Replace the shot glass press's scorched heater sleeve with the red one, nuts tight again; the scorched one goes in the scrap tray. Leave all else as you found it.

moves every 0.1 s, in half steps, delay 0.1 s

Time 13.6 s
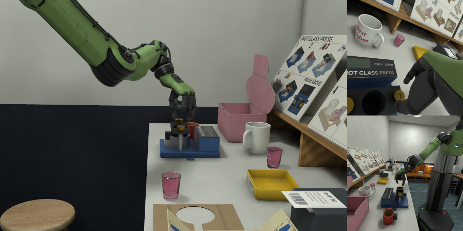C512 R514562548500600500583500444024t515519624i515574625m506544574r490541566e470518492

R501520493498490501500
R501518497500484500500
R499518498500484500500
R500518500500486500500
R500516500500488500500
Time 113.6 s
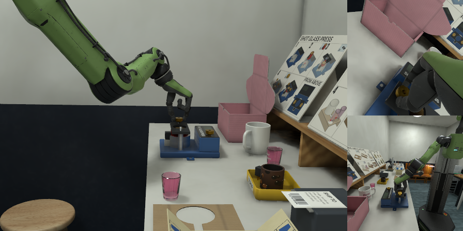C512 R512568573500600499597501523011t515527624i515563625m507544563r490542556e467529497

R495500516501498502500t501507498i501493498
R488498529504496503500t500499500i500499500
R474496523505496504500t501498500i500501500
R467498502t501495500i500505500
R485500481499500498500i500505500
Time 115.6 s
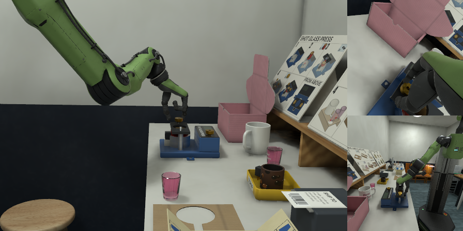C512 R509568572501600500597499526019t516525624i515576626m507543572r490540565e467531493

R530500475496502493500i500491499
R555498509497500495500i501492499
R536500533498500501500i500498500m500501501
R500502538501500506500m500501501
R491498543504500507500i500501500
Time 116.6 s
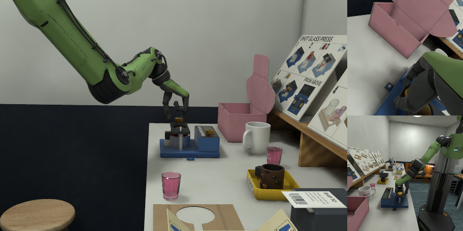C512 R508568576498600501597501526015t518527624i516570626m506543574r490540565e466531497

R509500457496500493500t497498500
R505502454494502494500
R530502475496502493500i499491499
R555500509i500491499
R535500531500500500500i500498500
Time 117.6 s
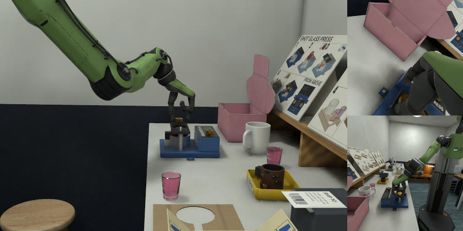C512 R512568579498600501597501526019t516523624i515569625m506543574r490540565e466529501

R464500467500500500500t501503500
R499498460497500495500t498500500
R509500457496500493500t497498500
R505502454494502494500i499494499
R528502476497502495500i499491499
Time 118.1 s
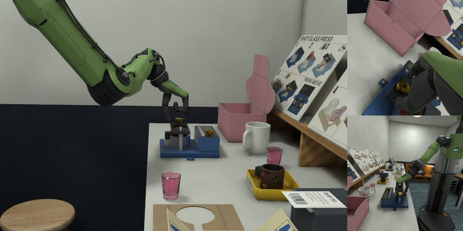C512 R510568569502600499597498526019t515525624i515575626m506543574r490540566e468531491

R555500509497500495500i500491499
R537500530498500501500i500498500
R500500538501500506500i500501500
R491498543506500506500
R495496546506500506500t509505500
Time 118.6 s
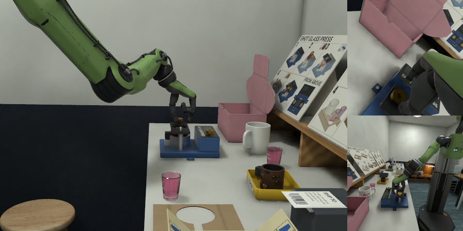C512 R515568575500600499597500526025t507516624i515569625m506543574r490540566e468529498

R472498524504500507500t511510500
R444502493t508513499
R464502467500500500500t502504500
R501496459499500494500t498500500
R509500457496502493500t497498500
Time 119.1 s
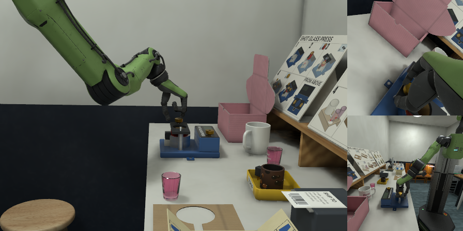C512 R509568574500600501596500526017t517527624i516574626m506543574r490540566e466531495

R503502455496502493500i499494499
R529500478496500493500i500491499
R557498508497500495500i500491499
R537500530500500500500i500498500
R500502538503500505500i500501500
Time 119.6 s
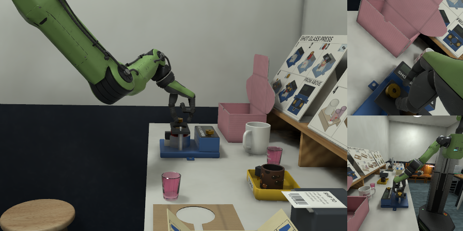C512 R517568570504600498597497525016t514524624i515568625m506543574r490540566e469529492

R490498544505500509500
R492498545504500507500t510504501
R472498524506500506500t513509500
R446500493503502505500t509512499
R464500467500500500500t502504499
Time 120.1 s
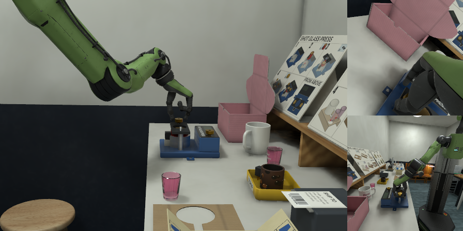C512 R509569578497600501597502525016t518525624i515569625m506543574r490540566e465530499

R501498459499500494500t498500500
R509500457496500493500t496498500
R503502455494502494500i498494499
R530502475496502493500i499491499
R557500508497500495500i500491499
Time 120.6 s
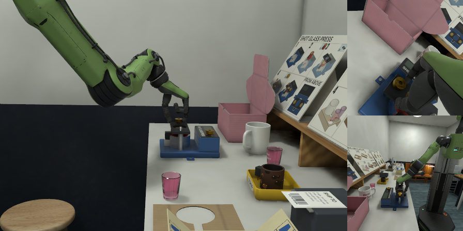C512 R510569568502600499597498525018t515525624i515572626m506543574r490540566e467531491

R536500533498500501500i500498500
R498500539501500506500
R490498544506500506500i500501500
R499498544506500506500t510504501i500501500
R497498515t512510500
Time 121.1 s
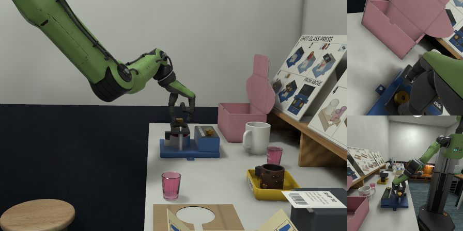C512 R515568577499600500597501526026t511515625i515569625m506543574r490540566e467528501

R488500482499500498500t509513499
R486502469t504509499
R488500477
R493500490500500500500t497504500
R497500499500500500500t496502500
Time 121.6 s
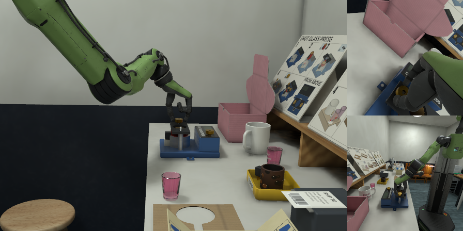C512 R512568573501600500597500526013t520528624i515569625m506543574r490540566e467530496

Rt496501500
Rt496500500
Rt496499499
Rt495499499
R502500504
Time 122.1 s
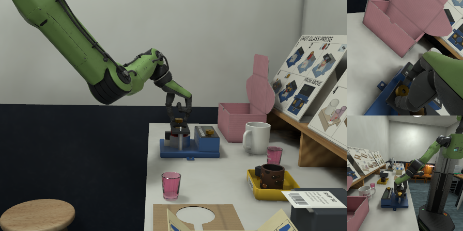C512 R512569573501600500597500525015t516526624i515569625m506543574r490540566e467530496

R498500517502500504500t497500500
R490500528503498505500t499500500
R475498520503498505500
R467500497t502499500
R486498478499500498500
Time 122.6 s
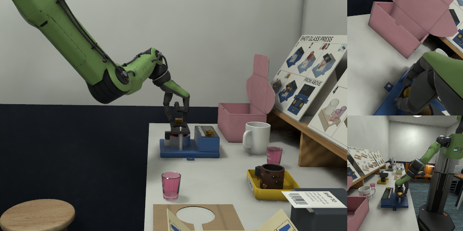C512 R508569577497600501596502526016t513525624i515569625m506543574r490540566e465531498

R512500467497500495500
R512502455496502493500
R505502450496502493500
R529500473496500493500i499492499
R557498508497500495500i500491499
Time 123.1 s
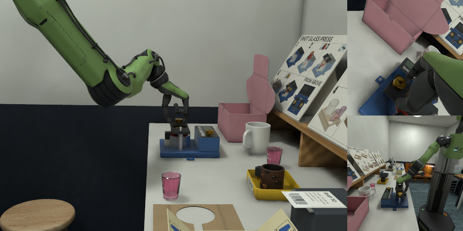C512 R510569568503600499596498526018t515525624i515572626m506543574r490540566e467531490

R536500533498500501500i500498500
R498502539501500506500
R491498543505500509500
R494498544506500506500t510504501i500501500
R472498524506500506500t512510501
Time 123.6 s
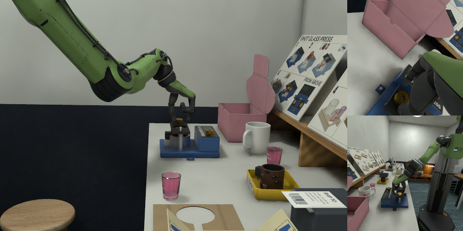C512 R514569577499600500596501526025t511516625i515569626m506543574r490540566e467528501

R446500493t509512500
R464500467500500500500t502504500
R499498460499500494500t498500500
R509500457496502493500t496498500
R505502454494502494500i499494499
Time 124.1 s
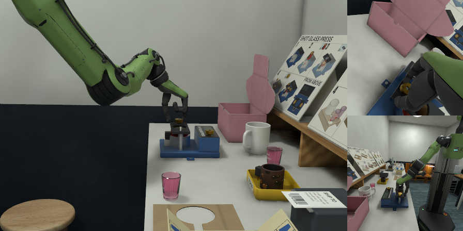C512 R509569572501600500596499526019t516526625i515576626m506543574r490540566e467531493

R530502475496502493500i499491499
R555500509497500495500i500491499
R536498533500500500500i500498500
R498500539503500505500i500501500
R490498544504500507500
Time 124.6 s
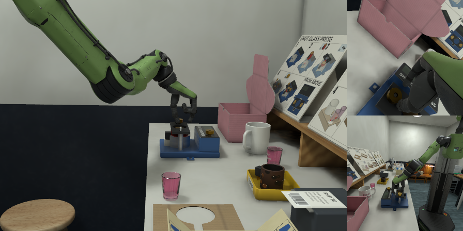C512 R516569573502600499597498526020t507521624i515568625m506543574r490540566e468529496

R499498544504500507500t510504500
R497498515t512510499
R486500482501500497500t509513498
R486502469t504509498
R490500476499500498500t500505499
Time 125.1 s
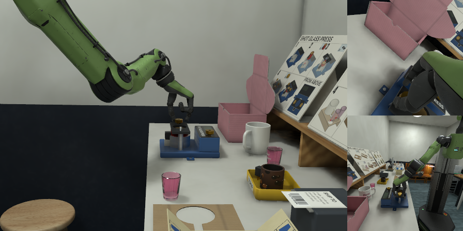C512 R513569576500600500596500526016t520525624i515569625m506543574r490540566e467529498

R493498490t497504499
Rt496502500
R501502502t496501500
Rt496500500
Rt496500500
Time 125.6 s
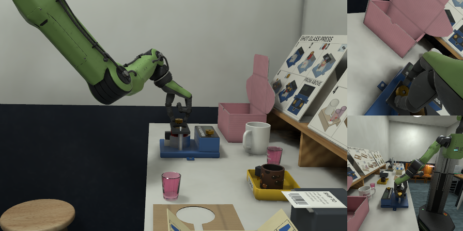C512 R512569574501600500597499526014t518527624i515569625m506543574r490540566e467530496

Rt496500500
Rt497499500i500496500
Rt499499500i500495500
Ri500495500
Rt500499500i500494500
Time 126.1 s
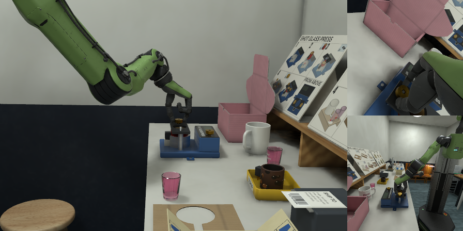C512 R512569573501600500597499526015t515524624i515565626m506543574r490540566e467530496

Rt501506499i501494498
Rt501513497i502489496m500500497r500500497
Rt502518496i503484494
Rm500500497r500500497
Rt501516496m500500497r500500497
Rt501513497i501487496m500500497
Rt500507499i500492498m500500497r500500497
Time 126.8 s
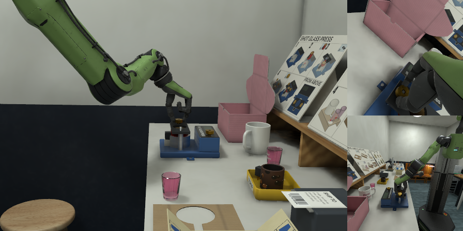C512 R512569573501600500597499526012t515527624i516564625m506544570r490540561e467530496

Rt501505499i500494499m500500497r500501497
Rt501506499m500500497
Ri501493498m500500497r500501498
Rm500500497r500501498
hold
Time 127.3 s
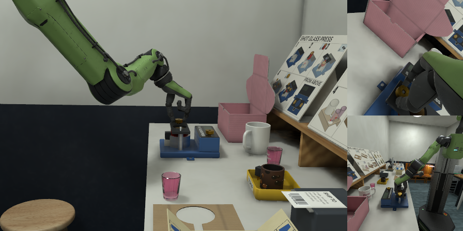C512 R512569573501600500597499526013t515526624i515565625m506544566r490541558e467530496

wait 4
Rt501509498i501491498m500500501r500500501
Rt500496500i500504500m500500502r500499502
Rt498495500i502505500m500500503r500499503
Rt492497500i507503500m500500503
Rt487502500i513498500m500500503r500500502
Rt484507500i515493500r500500502
